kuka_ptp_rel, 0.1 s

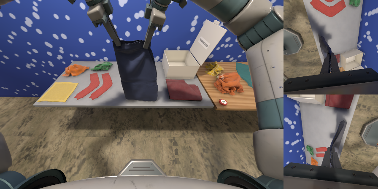R joints 105 23 -74 91 94 -92 -21, 657 -21 467, 28 25 -93, -96 0 -29, 6. L joints 119 35 -93 95 108 -80 -31, 653 122 480, 28 -26 -92, 96 0 29, 5. Torso joints 727. Base. Head 0 49. Camera 135 1 669, 66 0 -75, 0 -100 0

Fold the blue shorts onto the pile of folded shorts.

R: PTP_REL {A1 0.78, A2 -0.13, A3 0.71, A4 -0.42, A5 1.03, A6 -0.93, A7 0.20}
R: GRIP(4.5)
L: PTP_REL {A1 0.72, A2 -0.21, A3 0.66, A4 -0.67, A5 1.01, A6 -1.34, A7 -0.01}
L: GRIP(0.0)
